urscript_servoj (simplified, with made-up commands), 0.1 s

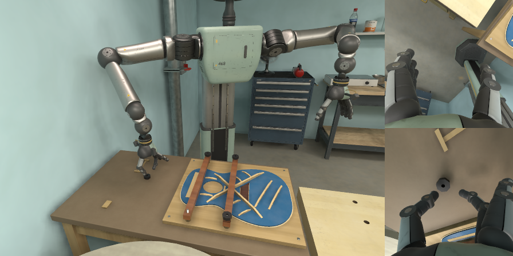R joints 75 85 -122 113 -45 -18 -21, 288 -455 49, -1 1 -100, -67 74 1, 41, tips 0 -30 144, 23 98 134, 0 28 146, -23 102 129. L joints 133 81 -137 126 -83 3 -137, 371 413 276, -1 1 -100, 0 -100 -1, 126, tips 0 76 145, 23 -74 147, 0 -74 147, -23 -74 147. Torso joints 930. Base. Camera 1226 -391 670, -90 15 -41, 17 98 -3
right: servoj([1.3095, 1.4846, -2.1362, 1.9735, -0.7939, -0.3061, -0.3697])
right: rq_move(173)
right: set_thumb([0.000, -0.030, 0.144])
right: set_index([0.023, 0.098, 0.134])
right: set_middle([0.000, 0.028, 0.146])
right: set_ring([-0.023, 0.102, 0.129])
left: servoj([2.3267, 1.4067, -2.3939, 2.2039, -1.4539, 0.0467, -2.3910])
left: rq_move(0)
left: set_thumb([0.000, 0.076, 0.145])
left: set_index([0.023, -0.074, 0.147])
left: set_middle([0.000, -0.074, 0.147])
left: set_ring([-0.023, -0.074, 0.147])
set_torso([0.930])
set_base([0.000, 0.000, 0.0000])

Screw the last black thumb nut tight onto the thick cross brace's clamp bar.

right: servoj([1.2979, 1.4853, -2.1372, 1.9298, -0.7703, -0.2808, -0.4448])
right: rq_move(172)
right: set_index([0.023, 0.102, 0.129])
right: set_middle([0.000, 0.029, 0.146])
right: set_ring([-0.023, 0.102, 0.130])
set_base([0.000, 0.000, 0.0002])
